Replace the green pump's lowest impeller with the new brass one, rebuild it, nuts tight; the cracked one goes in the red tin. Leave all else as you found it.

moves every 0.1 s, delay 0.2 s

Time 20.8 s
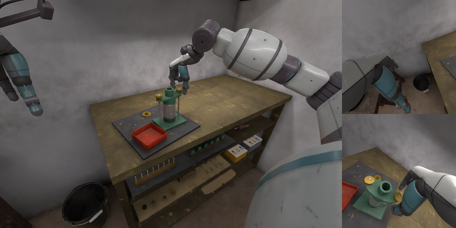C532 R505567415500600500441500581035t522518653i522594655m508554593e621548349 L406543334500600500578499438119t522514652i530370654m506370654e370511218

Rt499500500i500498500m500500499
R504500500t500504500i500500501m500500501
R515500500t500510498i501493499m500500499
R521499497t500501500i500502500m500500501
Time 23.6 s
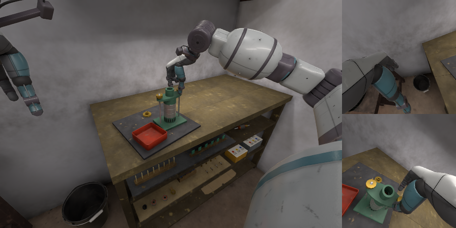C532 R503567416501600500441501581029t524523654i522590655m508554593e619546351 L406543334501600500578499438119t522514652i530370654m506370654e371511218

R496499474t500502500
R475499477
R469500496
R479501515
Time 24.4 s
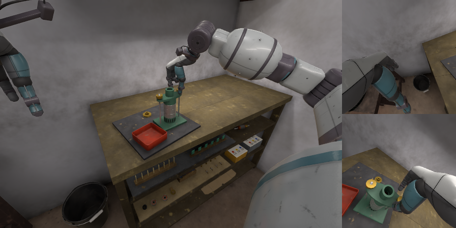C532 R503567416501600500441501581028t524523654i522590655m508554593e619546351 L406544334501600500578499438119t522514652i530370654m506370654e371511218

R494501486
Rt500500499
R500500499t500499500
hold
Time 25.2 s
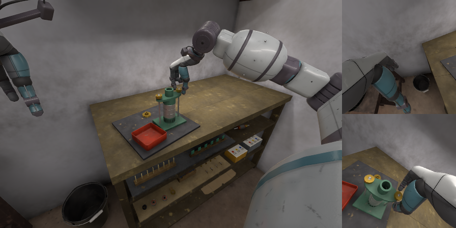C532 R506567415500600500442500581025t521526653i522589655m508554593e621548349 L406543334500600500578499438119t522514652i530370654m506370654e370511218

R503499489
R480499483
R470500495
R476501513
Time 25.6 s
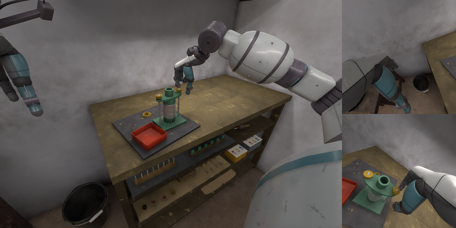C532 R510567413500600500442500581026t521526653i522591655m508554593e623551346 L406543334500600500578499438119t522514652i530370654m506370654e370511218

R501501525
R524500524
R532499507e517510486
R522500487t498506500e518510484
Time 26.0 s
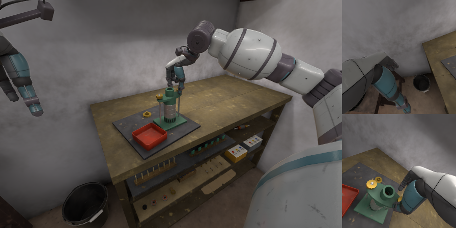C532 R502567416501600500441501581028t523523654i522590655m508554593e619546351 L406544334501600500578499438119t522514652i530370654m506370654e371511218

R498501475t500502500e506505494
R476499476e494495506
R469500494
R478501514
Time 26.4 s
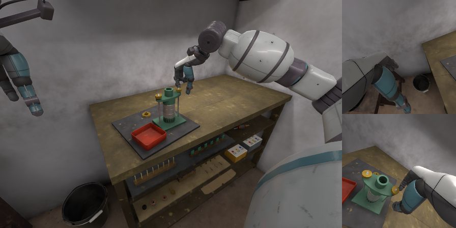C532 R508567413500600500442499581027t521527654i521593655m508554593e622549348 L406543334500600500578500438119t522514652i530370654m506370654e370511218

R502500526
R524500524
R532500506
R523500487t498506499
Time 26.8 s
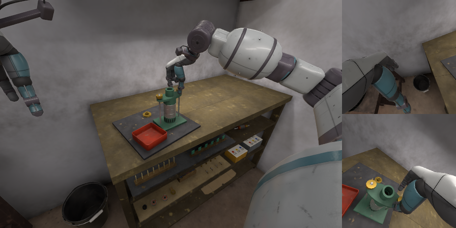C532 R502567416501600500441500581028t524524654i522590655m508554593e619546351 L406543334501600500578499438119t522514652i530370654m506370654e371511218

R498500475t499502500
R476499476
R469500494
R478501514t500499500
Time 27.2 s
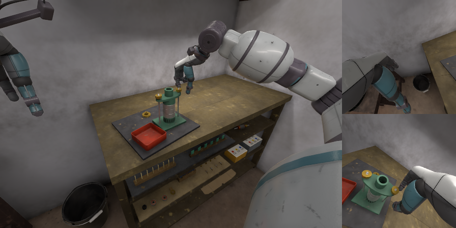C532 R508567413499600500442499581026t521527653i521593655m508554593e622550348 L406543334500600500578500438119t522514652i530370654m506370654e370511218

R502500526
R523500524
R531500506t498504499
R522500487e517511485
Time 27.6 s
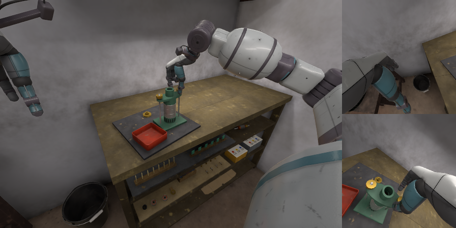C532 R502567416501600500441501581029t523523654i522590655m508554593e619546351 L406543334501600500578499438119t522514652i530370654m506370654e371511218

R499500475
R477500476
R469500494
R477501514
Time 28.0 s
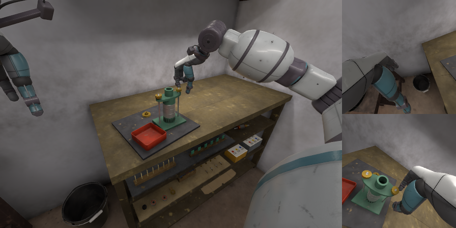C532 R508566413500600500442499581027t521527653i521593655m508554593e622549348 L406543334500600500578500438119t522514652i530370654m506370654e370511218

R502500526
R524500524
R532500506t497503500
R523500487t498506500
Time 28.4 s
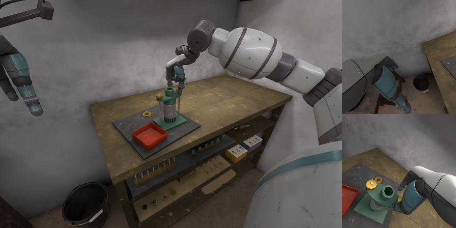C532 R502566416501600500441501581028t524524653i522590655m508554593e619546351 L406543334501600500578499438119t522514652i530370654m506370654e371511218

R498500475t500502500
R476499476t500501500
R469500494t500499500
R478501514t500499500
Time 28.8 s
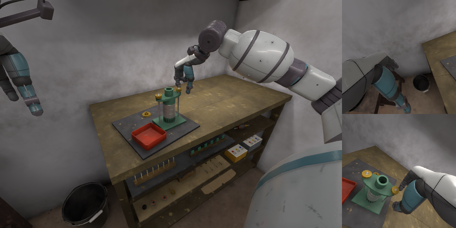C532 R508566413499600500442499581026t521527653i521593655m508554593e622550348 L406543334500600500578500438119t522514652i530370654m506370654e370511218

R502500526
R524500524
R531500506e518512485
R522500487t498506499
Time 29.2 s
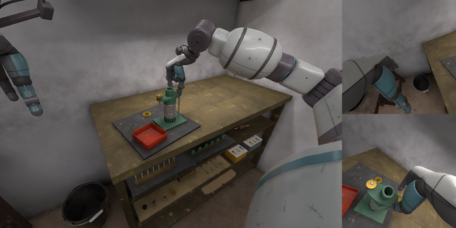C532 R502566416501600500441501581028t524523654i522590655m508554593e619546351 L406543334501600500578499438119t522514652i530370654m506370654e371511218

R498500475t500502500
R477499476
R470500494
R478500514
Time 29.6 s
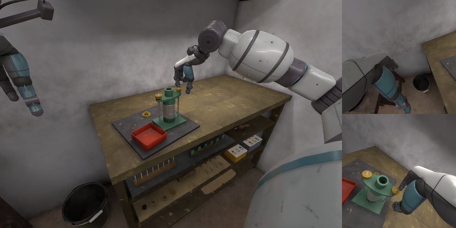C532 R510567414499600500442500581025t521527653i522590655m508554593e623550346 L406543334500600500578499438119t522514652i530370654m506370654e370511218

R502500526
R523500524
R531500506t497503499
R523500487t497506499
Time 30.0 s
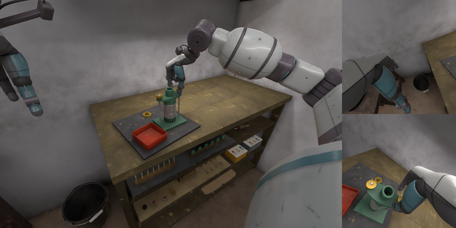C532 R502566416501600500441501581028t524524654i522590655m508554593e619546351 L406543334501600500578499438119t522514652i530370654m506370654e371511218

R499500475t499502500
R477499476
R469500494t500499500
R477501514
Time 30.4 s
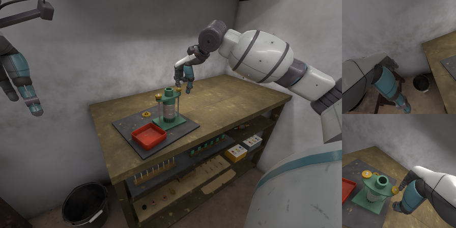C532 R508566413499600500442499581026t521527653i521593655m508554593e622550348 L406543334500600500578500438119t522514652i530370654m506370654e370511218

R502501526
R524500524e508503494
R532500506t498504500
R522500487
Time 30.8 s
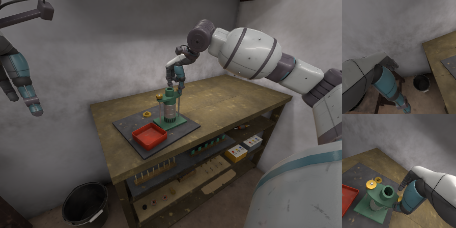C532 R504566418501600500442501581031t523521654i522590655m508554593e620547350 L406543334501600500578499438119t522514652i530370654m506370654e371511218

R498500475t500502500
R476499476
R470500494
R478501514
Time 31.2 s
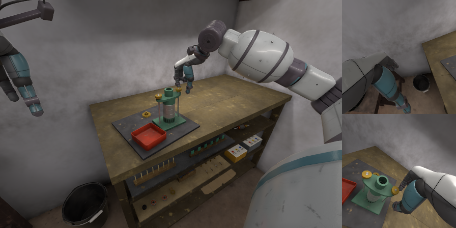C532 R508566413499600500442499581027t521527654i521593655m508554593e622550348 L406543334500600500578500438119t522514652i530370654m506370654e370511218

R502500526
R523500524
R531500506
R523500487t499506499
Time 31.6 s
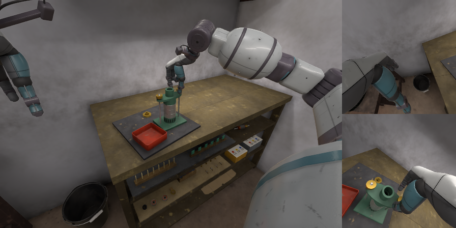C532 R504566418501600500441501581031t524521654i522590655m508554593e620547350 L406544334501600500578499438119t522514652i530370654m506370654e371511218

R499500475t500501500
R478500476
R480500494
R494501512
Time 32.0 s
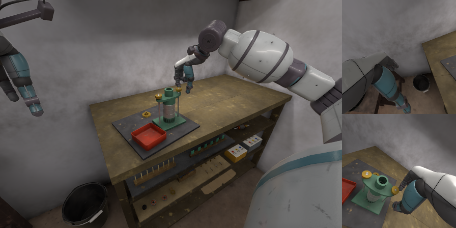C532 R510566414499600500442500581025t521527653i522590655m508554593e623551347 L406543334500600500578499438119t522514652i530370654m506370654e370511218

R503501515
hold
hold
hold
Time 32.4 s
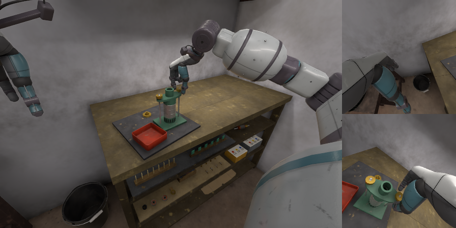C532 R506567415500600500442500581025t521526654i522590655m508554593e620549349 L406543334500600500578499438119t522514652i530370654m506370654e370511218

hold
hold
Rt500504500i500495500
Rt500506500i501494500
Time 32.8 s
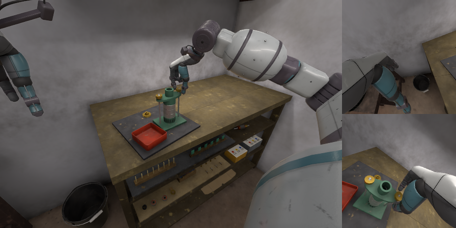C532 R506567415500600500442500581025t521526654i522589655m508554593e621549349 L406543334500600500578499438119t522514652i530370654m506370654e370511218

Ri501494500
Rt500505500i501494500
Rt500505500i500495500
Rt500501500i500498500
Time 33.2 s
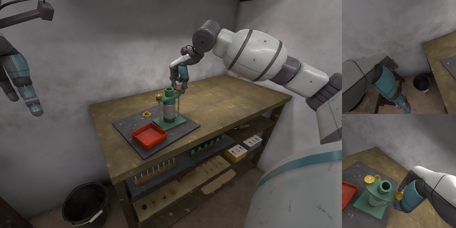C532 R506567415500600500442500581018t521531654i523584655m508554593e621549349 L406543334500600500578499438119t522514652i530370654m506370654e370511218

Rt500504499i500496499m500500499
Rt500510497i501491497m500499496
Rt501515496i502486496
Rm500500496
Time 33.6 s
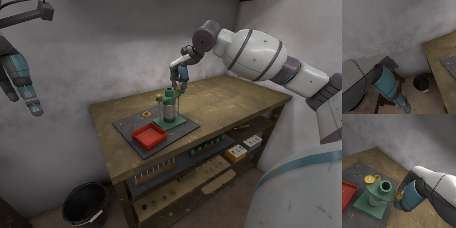C532 R506567415500600500442500581013t521534653i523580655m508554592e621549349 L406543334500600500578499438119t522514652i530370654m506370654e370511218

Rt502515496i502486496m500500496
Rm500500496
Rm500500496
Rm500500496
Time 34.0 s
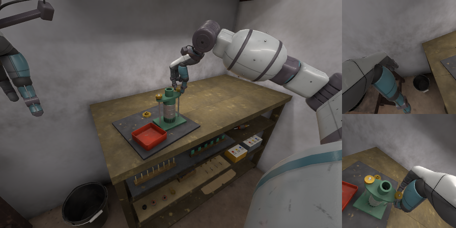C532 R506567415500600500442500581011t521535653i523579654m509554587e621549349 L406543334500600500578499438119t522514652i530370654m506370654e370511218

hold
Rm500500496
R499499501
R499498501
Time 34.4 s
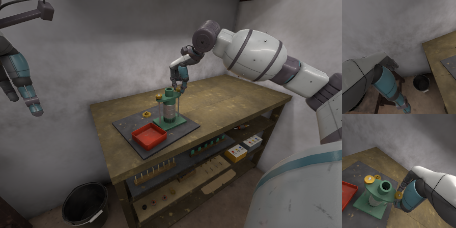C532 R506567415500600500442500581011t521535653i523579654m509554582e621549349 L406543334500600500578499438119t522514652i530370654m506370654e370511218

R500497500m500501498
R500497500
R500497500
R500497500
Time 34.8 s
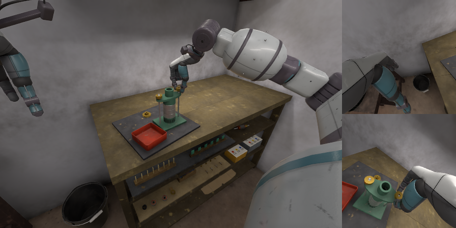C532 R506566415500600500442500581012t521535653i523579654m509555580e620549349 L406543334500600500578499438119t522514652i530370654m506370654e370511218

hold
hold
hold
R500496500
R500492500
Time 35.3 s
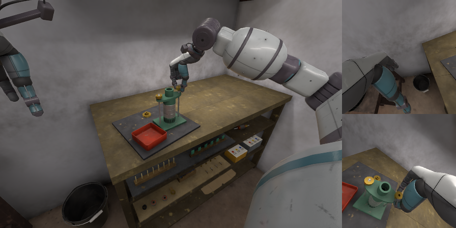C532 R506565415500600500442500581012t521535653i523579654m509555579e620548350 L406543334500600500578499438119t522514652i530370654m506370654e370511218

R500489500
R499487500
R497481500
R493477499
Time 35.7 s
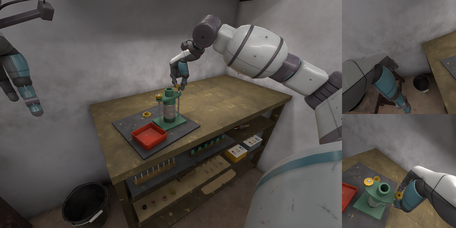C532 R506562415500600500442500581012t521535653i523579654m509555579e620548350 L406543334500600500578499438119t522514652i530370654m506370654e370511218

R484479496
R475486493
R465497490
R457507488
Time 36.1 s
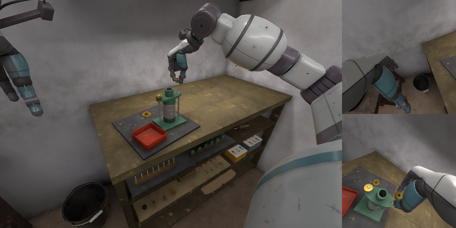C532 R501553414500600500442500581012t521535653i523579654m509555579e614542354 L406543334500600500578499438119t522514652i530370654m506370654e370511218

R453514487
R452515487e472483517
R453517487e470486516
R453520488
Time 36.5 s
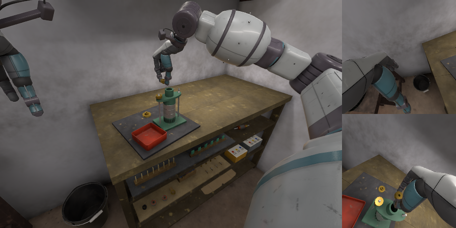C532 R485555410500600500442500581012t521535653i523579654m509555579e607536359 L406543334500600500578499438119t522514652i530370654m506370654e370511218

R456524489
R460530489
R466537491
R472542493
